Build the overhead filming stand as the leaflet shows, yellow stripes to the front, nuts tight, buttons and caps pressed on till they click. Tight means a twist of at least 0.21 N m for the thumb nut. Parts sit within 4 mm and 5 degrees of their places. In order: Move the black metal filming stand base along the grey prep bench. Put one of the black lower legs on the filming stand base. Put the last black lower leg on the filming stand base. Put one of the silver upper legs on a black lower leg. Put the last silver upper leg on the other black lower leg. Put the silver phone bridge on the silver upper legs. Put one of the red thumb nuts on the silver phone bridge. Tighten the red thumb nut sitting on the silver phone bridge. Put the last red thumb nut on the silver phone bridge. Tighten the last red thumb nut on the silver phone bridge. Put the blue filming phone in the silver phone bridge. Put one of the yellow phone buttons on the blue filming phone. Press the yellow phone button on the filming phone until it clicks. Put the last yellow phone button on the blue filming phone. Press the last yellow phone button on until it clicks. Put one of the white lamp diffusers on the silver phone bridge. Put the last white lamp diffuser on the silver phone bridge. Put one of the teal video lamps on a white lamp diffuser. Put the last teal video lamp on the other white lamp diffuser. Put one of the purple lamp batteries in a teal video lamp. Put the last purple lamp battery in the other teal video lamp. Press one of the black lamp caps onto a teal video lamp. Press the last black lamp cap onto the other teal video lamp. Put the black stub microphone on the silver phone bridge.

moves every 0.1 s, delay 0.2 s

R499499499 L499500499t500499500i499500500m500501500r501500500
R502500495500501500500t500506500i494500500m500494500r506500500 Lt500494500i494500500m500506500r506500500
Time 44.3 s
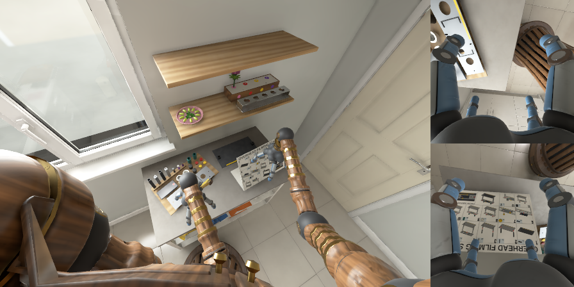C552 R590721381500600500402500520195t500390679i609500679m500609679r391500679e592661277 L472727321500600500598500479196t500610679i610500679m500390679r390500679e510649224

R508500489500503500500t500512500i489500500m500489500r511500500 Lt500488500i488500500m500512500r512500500
R515502480500505500500t500511500i489500500m500489500r511500500 Lt500489500i488500500m500512500r512500500
R523503472500506500500t500509500i489500500m500489500r511500500 Lt500491500i489500500m500511500r511500500
R529504466500508500500t500506500i489500500m500489500r511500500 Lt500494500i489500500m500511500r511500500
R533505462500510499500t500505500i489500500m500489500r511500500 Lt500495500i489500500m500511500r511500500
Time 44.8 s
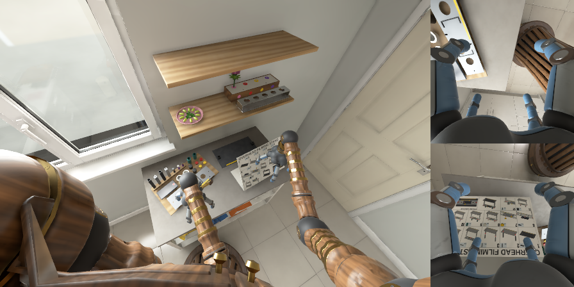C552 R597722373500600500404500527174t500403679i596500679m500596679r404500679e591664270 L473727321500600500598500479173t500596679i596500679m500404679r404500679e510649223

R535506460500510499500t500505500i489500500m500489500r511500500 Lt500495500i489500500m500511500r511500500
R536506459499510500500t500507500i489500500m500489500r511500500 Lt500493500i489500500m500511500r511500500
R536505459499510500500t500508500i489500500m500489500r511500500 Lt500492500i489500500m500511500r511500500
R536505459499510499500t500508500i489500500m500489500r511500500 Lt500491500i488500500m500512500r512500500
R535506459499510499500t500508500i489500500m500489500r511500500 Lt500491500i488500500m500512500r512500500
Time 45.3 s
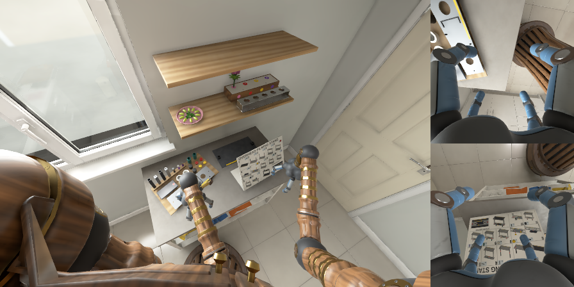C552 R617725353499600501410499544146t500414679i579500679m500579679r421500679e585671254 L472727321500600500598500479146t500586679i579500679m500421679r421500679e510649224

R536506459499510499500t500509500i489500500m500489500r511500500 Lt500491500i488500500m500512500r512500500
R536505459499510499500t500509500i488500500m500488500r512500500 Lt500491500i488500500m500512500r512500500
R536505459499511499500t500509500i488500500m500488500r512500500 Lt500491500i488500500m500512500r512500500
R536505459499511499500t500510500i488500500m500488500r512500500 Lt500490500i488500500m500512500r512500500
R535506459499510499500t500511500i487500500m500487500r513500500 Lt500488500i488500500m500512500r512500500
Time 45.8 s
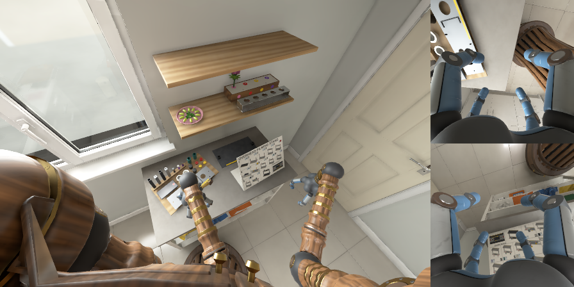C552 R635728333499600501419499559119t500426679i564500679m500564679r436500679e580673246 L472727321500600500598500479117t500573679i563500679m500437679r437500679e510649224

R536505459500510499500t500512500i487500500m500487500r513500500 Lt500488500i487500500m500513500r513500500
R536505459500510500500t500512500i487500500m500487500r513500500 Lt500488500i487500500m500513500r513500500
R532504463499509500500t500513500i487500500m500487500r513500500 Lt500487500i487500500m500513500r513500500
R526504470499508499500t500513499i487500499m500487499r513500499 Lt500487500i487500500m500513500r513500500
R518502479499506499500t500513499i487500499m500487499r513500499 Lt500487500i487500500m500513500r513500500
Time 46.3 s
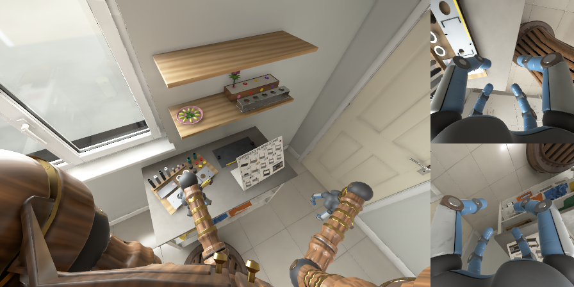C552 R656732311499600501432499574082t500444679i545500679m500545679r455500679e579674241 L472727321500600500598500479080t500555679i544500679m500456679r456500679e510649224

R510500486500503499500t500513500i494500500m500493500r507500500 Lt500487500i494500500m500506500r506500500
R504500493500501499500t500512500i495500500m500495500r505500500 Lt500487499i494500499m500506499r506500499
Rt500512500i496500500m500496500r504500500 Lt500493499i497500499m500503499r503500499
R499499498t500503499i493500498m500493498r507500498 Lt500493496i485500494m500515494r515500494
Rt500511495i479500491m500479491r521500491 Lt500498500i499500500m500501500r501500500
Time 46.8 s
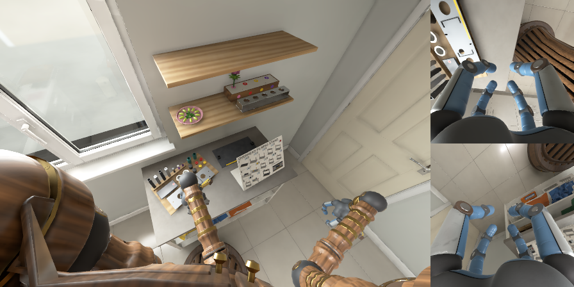C552 R663733303500600500438499578048t500464679i532500679m500532679r468500679e580674240 L472727321500600500598500479046t500534679i531500679m500469679r469500679e510649225

Rt500503500i499500500m500499500r501500500 Lt500498501
Rt500507498i493500497m500493497r507500497
Rt500496503i510500505m500510505r490500505 L498499499t500499500i498500500m500502500r502500500
R498497499t500498502m500507503r493500503 L497499498t500491496i485500493m500515493r515500493
Rt500498502i507500503 Lt500498500i501500500m500499500r499500500
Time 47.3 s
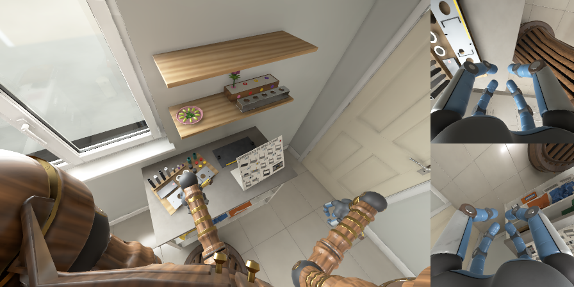C552 R663733303500600500438500578028t500473677i522500676m500521676r479500676e580674240 L472727321500600500598500479039t500530679i528500679m500472679r472500679e510649225

R498498499
R498499499
hold
hold
L499499500
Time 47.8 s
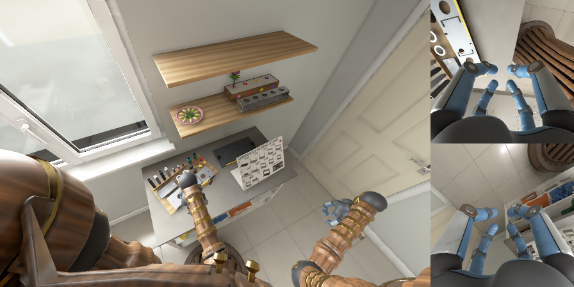C552 R663733303500600500438500578038t500471679i528500679m500528679r472500679e580674240 L472727321500600500598500479037t500528678i528500678m500472678r472500678e510649224

L500499502501501500500
L500498505502503499500
L501496509502504499500
L503495512502505499500
L504494514503506499500
L505494516504507499500
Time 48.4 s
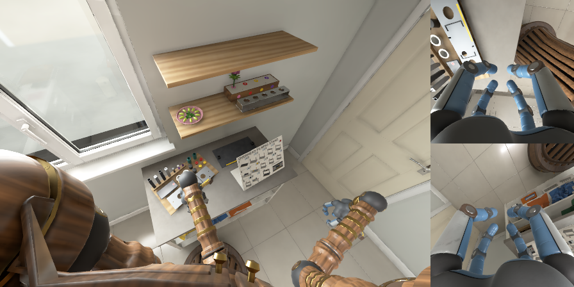C552 R663733303500600500438500578038t500471679i529500679m500528679r472500679e580674240 L473726324501600502597500475037t500528678i529500678m500471678r471500678e508651226

L507494517505508498500e488509503
L509493518505509498500e485511504
L509492520505509498500e484512506
L511491522505510498500e484512508
L513491522505512498500e483512509
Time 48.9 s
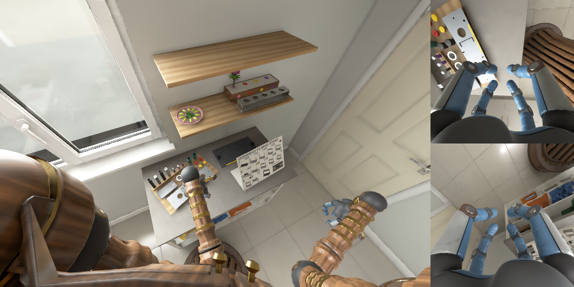C552 R663733303500600500438500578038t500471679i529500679m500528679r472500679e580674240 L478722334504600509592500461037t500528678i529500678m500471678r471500678e501656228

L516490522506513498500e481513509
L518489522506514498500e480513509
L520488520506515498500e478513511
L521488519506516498500e477513512
L523488517506517498500e476513514
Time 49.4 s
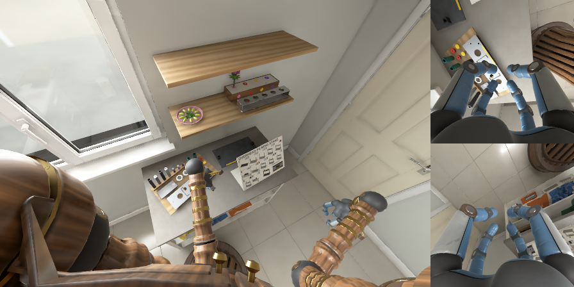C552 R663733302500600500438500578038t500471679i529500679m500528679r472500679e580674240 L486718346508598517582503443037t500528678i529500678m500471678r471500678e493662232

L524487516506518498500e475513515
L526488513506519499500e475512517
L527489510505520499500e474511518
L528489507505520500500e473510519
L528490504504521500500e472509521
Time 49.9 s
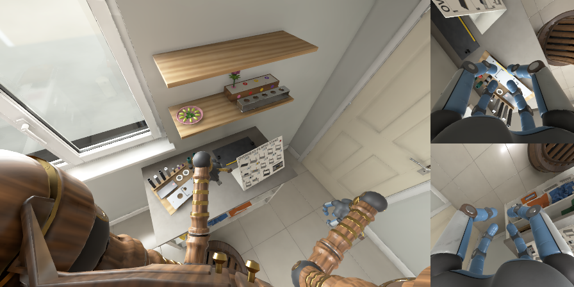C552 R663733302500600500438500578038t500471679i529500679m500528679r472500679e580674239 L500711356516596522559509420037t500528678i529500678m500471678r471500678e480669239

L528492500504522500500e472508522
L526494496503522501500
L525495493503522501500
L523497491503523502500
L519498493503521502500
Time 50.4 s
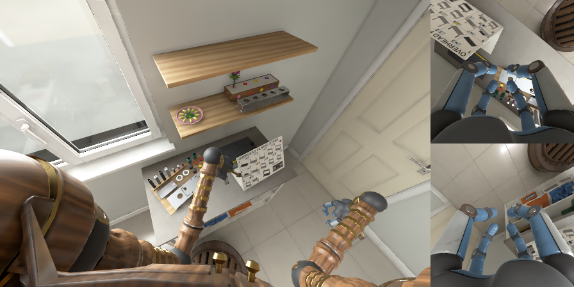C552 R663733302500600500438500578038t500471679i529500679m500528679r472500679e580674239 L517706357523595521519517403037t500528678i529500678m500471678r471500678e462674252

L512498498504518502500
L507499501504516502500
L504501500503516502500e468499530
L502503497503516502500e469498528
L499505495502515503500e470497526
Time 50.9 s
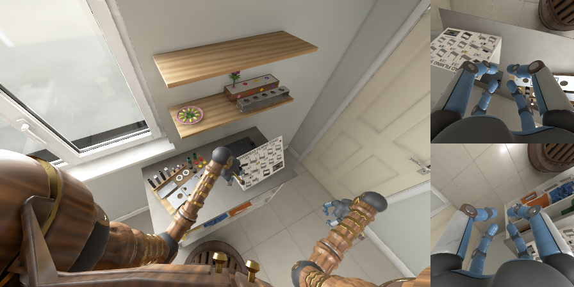C552 R663733302500600500438500578038t500471679i529500679m500528679r472500679e580674239 L526706355524595519485523404037t500528678i529500678m500471678r471500678e450675263

L497507493502515503500e471495525
L495509491501515504500e472494524
L492511491500514504500e474493523
L491512490500513504500e475492522
L488513490499512505500e476491520
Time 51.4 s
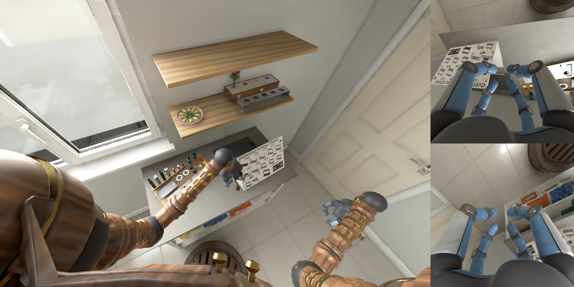C552 R663733302500600500438500578038t500471679i529500679m500528679r472500679e580674239 L526710352522596516454524415037t500528678i529500678m500471678r471500678e432672279

L486514489498512505500e478491519
L484514489498511505500e479491518
L483514489498510505500e480491516
L482513490498509505500e481490515
L481513490498509505500e482490514
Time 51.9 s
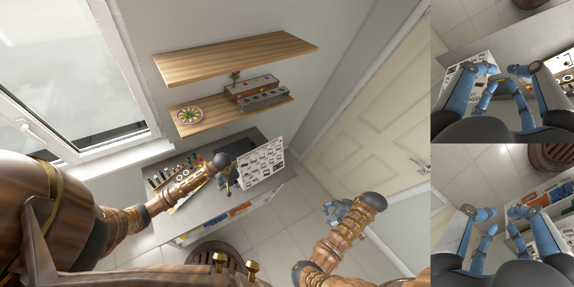C552 R663733302500600500438500578038t500471679i529500679m500528679r472500679e580674239 L520717347516598511436519426037t500528678i529500678m500471678r471500678e421668287

L481513490498508505500e484490513
L481512490497507505500e486491512
L482511491497506504500e487492511
L483510492497506504500e489492510
L483508493498505504500e490492509
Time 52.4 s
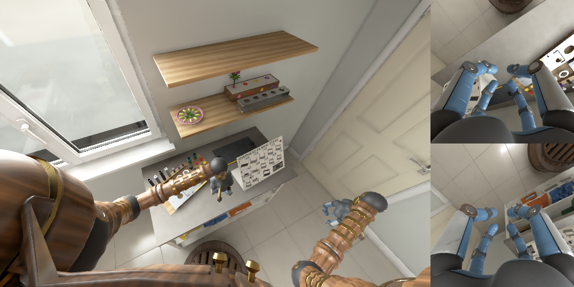C552 R663733302500600500438500578038t500471679i529500679m500528679r472500679e581674239 L510725341507600505423509437037t500528678i529500678m500471678r471500678e409662295

L485507493498504503500e492493507
L487506495498503503500e493495506
L490505495498503502500e495496505
L492503496499502502500e496497504
L493502497
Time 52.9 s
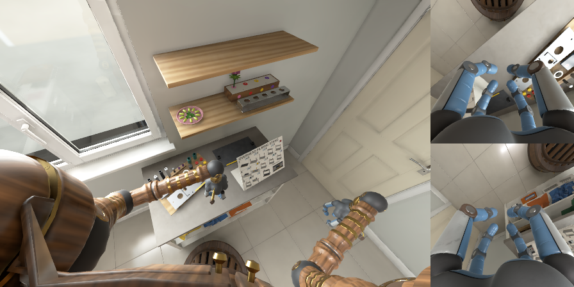C552 R663733302500600500438500578038t500471679i529500679m500528679r472500679e581674239 L502730338502600501417502444037t500528678i529500678m500471678r471500678e404659298

L496501498500501501500
hold
hold
B501498502
B503492509
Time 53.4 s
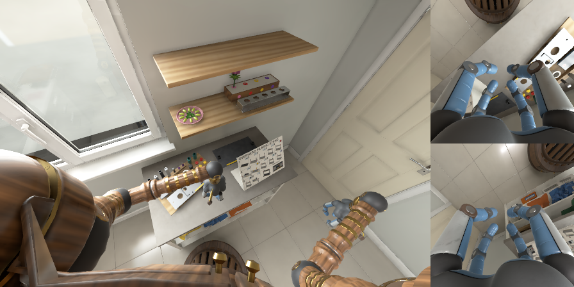C552 R663733302500600500438500578038t500471679i529500679m500528679r472500679e581674239 L500731337500600500416500445037t500528678i529500678m500471678r471500678e403658299

B506484518
B509475527
B513467535
B516460543
B519454550
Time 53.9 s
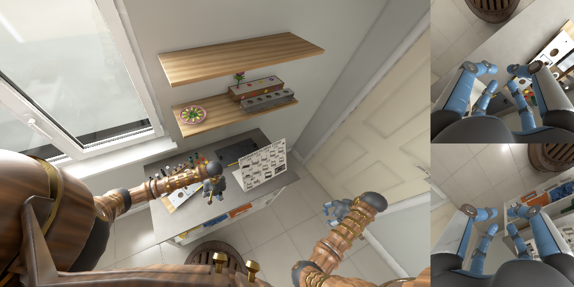C552 R664732302501600500438500578038t500471679i529500679m500528679r472500679e583674240 L501731338500600500416500445037t500528678i529500678m500471678r471500678e405658299

B521449556
B523446560
B524444563
B524443564
B524443564
